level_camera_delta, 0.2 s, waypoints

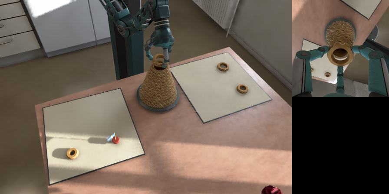R 69 693 785, 0 100 0, -29 0 96, 69, tips 0 -43 152, 37 22 152, -36 21 152. Base. Camera 948, 0 78 63, 100 0 0

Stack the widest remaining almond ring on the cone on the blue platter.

R498516498500500500485t500510498i486495497m512494497 B500500500
